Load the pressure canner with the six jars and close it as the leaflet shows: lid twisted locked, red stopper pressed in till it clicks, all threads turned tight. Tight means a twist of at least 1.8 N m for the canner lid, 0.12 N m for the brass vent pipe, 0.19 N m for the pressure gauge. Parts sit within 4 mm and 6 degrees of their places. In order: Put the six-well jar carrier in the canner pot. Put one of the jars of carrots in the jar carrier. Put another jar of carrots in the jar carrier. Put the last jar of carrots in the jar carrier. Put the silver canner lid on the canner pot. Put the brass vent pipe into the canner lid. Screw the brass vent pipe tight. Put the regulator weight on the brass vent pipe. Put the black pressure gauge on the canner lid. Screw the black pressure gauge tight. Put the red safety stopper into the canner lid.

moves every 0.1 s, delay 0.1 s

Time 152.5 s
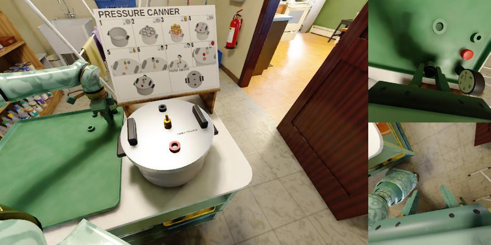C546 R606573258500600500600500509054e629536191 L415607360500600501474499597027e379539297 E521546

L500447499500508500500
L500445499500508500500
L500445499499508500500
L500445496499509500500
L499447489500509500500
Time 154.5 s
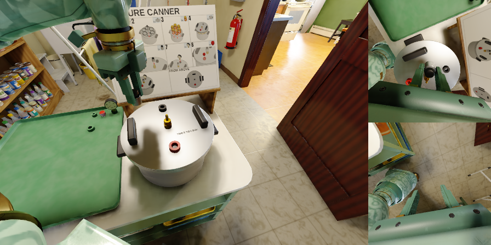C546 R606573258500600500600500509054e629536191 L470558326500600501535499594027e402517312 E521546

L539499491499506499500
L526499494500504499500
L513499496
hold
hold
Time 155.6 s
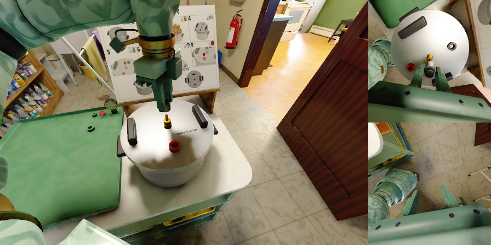C546 R606573258500600500600500509054e629536190 L485562322500600500542499591027e413518317 E521546

L500506500
hold
hold
hold
L500500499
L500502499
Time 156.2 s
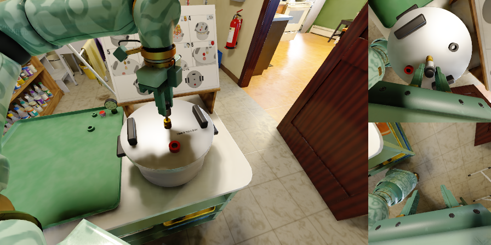C546 R606573258500600500600500509054e629536191 L485565323500600500542499591027e413520318 E521546

L500504499
L499505500
L499505500
L500504499
L500504499
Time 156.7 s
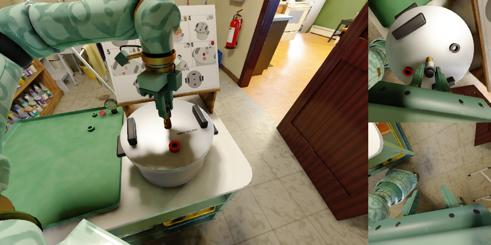C546 R606573258500600500600500509054e629536190 L485567323501600500542499591027e413521318 E521546

L500504499
L500505499
L500505499
L500504500
L500504500
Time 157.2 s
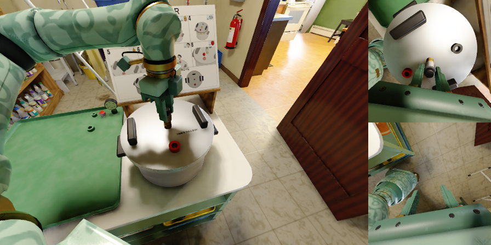C546 R606573258500600500600500509054e629536190 L485570322500600500542499591027e412523318 E521546

L499503500
hold
hold
hold
L500499500500500500500
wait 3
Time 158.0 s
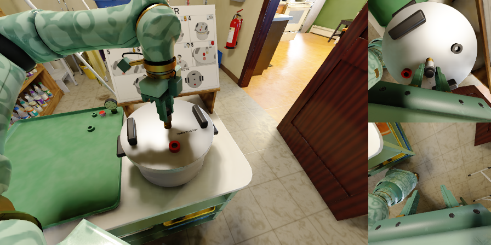C546 R606573258500600500600500509054e629536190 L485570322501600501542499591027e412523318 E521546

L499500500500500500518
hold
hold
hold
L500495499
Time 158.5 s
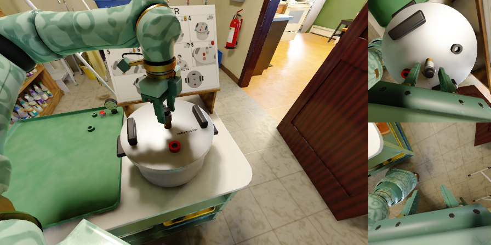C546 R606573258500600500600500509054e629536191 L485571323501600500542499591045e412523318 E521546

L500482498
L498469499500499500500
L494459500500496500500
L483462503500493500500
L466481507500492500500
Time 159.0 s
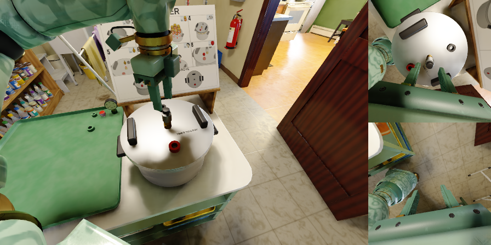C546 R606573258500600500600500509054e629536191 L482555323501600501537499593045e410515315 E521546

L453498511500492500500
L447506513500493501500
L448507512500493501500
L449506512500493501500
L448506512500493501500
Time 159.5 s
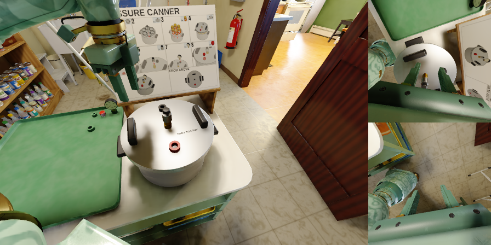C546 R606573258500600500600500509054e629536190 L456556330501600501524499597045e389521304 E521546

L448507512500493500500
L448507512500492500500
L448507513500492501500
L448507513500493501500
L448506513500493501500
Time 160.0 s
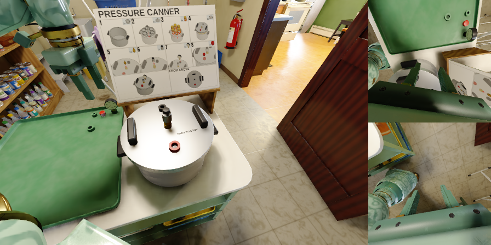C546 R606573258500600500600500509054e629536190 L428560337501600500510499599045e376529291 E521546

L448508514500492501500
L451511517500492501500
L457515523500492501500
L467522531500491502500
L480528538500491502500
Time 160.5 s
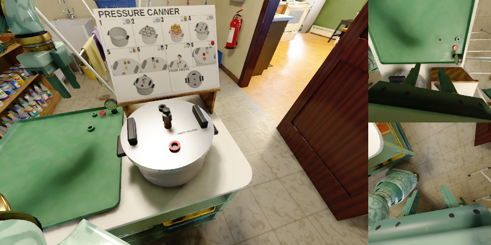C546 R606573258500600500600500509054e629536191 L404567348501600500495500600045e372534287 E521546

L494532541501491501500e515493521
L505533541501492501500e519493526
L509533541501492501500e523495529
L511534542501492501500
L511533542501493501500
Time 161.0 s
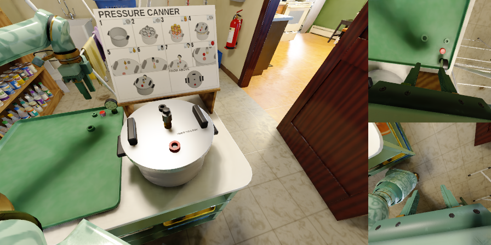C546 R606573258500600500600500509054e629536190 L406584369500600499480501598045e383532301 E521546

L510530536501494500500
L508524529502495500500
L506516520502496500500
L503508510
hold
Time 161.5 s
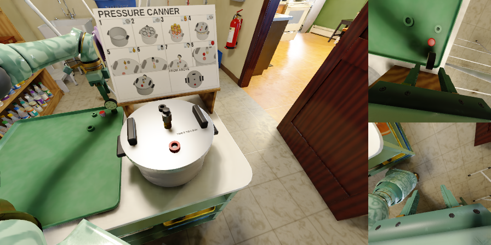C546 R606573258500600500600500509054e629536190 L409595382500600499472501596045e395535311 E521546

hold
L497509499501501501493
L496519499501502501500
L497523499
L498522500
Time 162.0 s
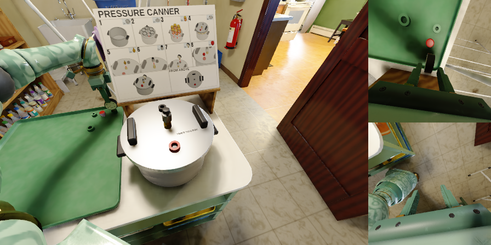C546 R606573258500600500600500509054e629536190 L409602382499600500474499597038e394538311 E521546

L499521500
L500518500
L500511499
hold
hold
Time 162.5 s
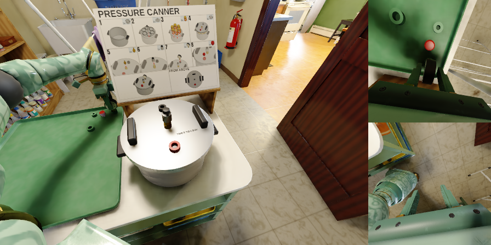C546 R606573258500600500600500509054e629536190 L408609382499600500474499597038e395541312 E521546

L500499500
L500500500500500500462
hold
hold
hold
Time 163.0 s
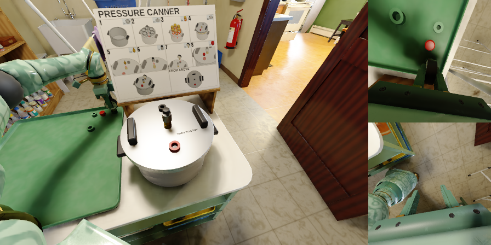C546 R606573258500600500600500509054e629536191 L408609382499600500474499597020e395541312 E521546

L499497500
L500486500
L500472500
L500460500
L500454499
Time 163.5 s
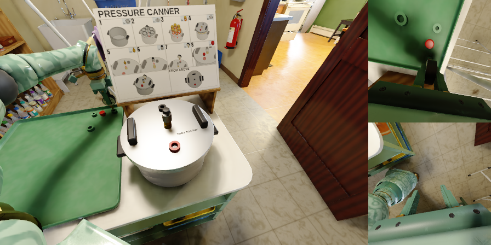C546 R606573258500600500600500509054e629536190 L408599383499600501474499597020e394537311 E521546

L500449498
L500447496
L500450487
L500455474499499500500
L499468461
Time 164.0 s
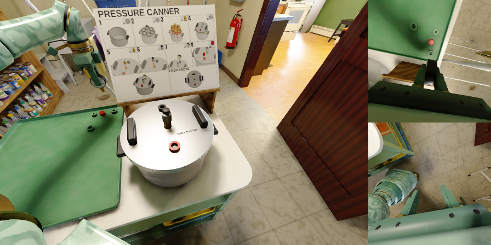C546 R606573258500600500600500509054e629536190 L408573377499600501473499596020e390526306 E521546

L499481451
L498490445
L499494444
L501495444
L504495446
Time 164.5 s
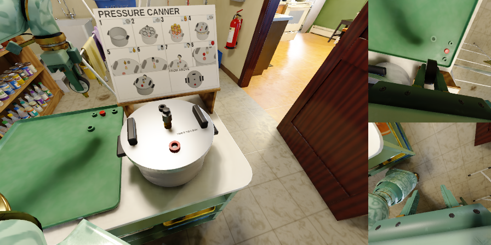C546 R606573258500600500600500509054e629536191 L407566350499600502473498596020e373532288 E521546

L517495453498499499500
L532495462
L544496479
L551497494499500500500e517477522
L554498504
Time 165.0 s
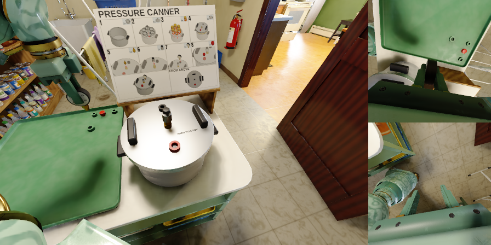C546 R606573258500600500600500509054e629536191 L425565335499600500472500596020e373531288 E521546

L554497508
L555498509
L555498509500499499500
L555498509
L555498510
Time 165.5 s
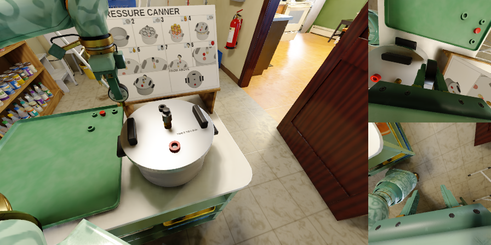C546 R606573258500600500600500509054e629536191 L454564339499600500471500596020e391521305 E521546

L554499509
L551499508
L543499507
L531499505e527495511
L517499502e516494505
